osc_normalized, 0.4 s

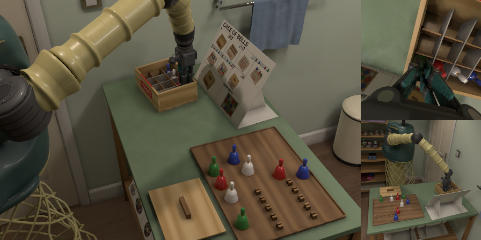R 850 37 101, 0 0 -100, 26 97 0, 8. Base. Camera -190 -1130 1125, 51 59 -62, 74 -67 -4

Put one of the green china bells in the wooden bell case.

[0.002, 0.000, -0.104, 0.000, 0.000, 0.000, 0.88, 0.000, 0.000, 0.000]
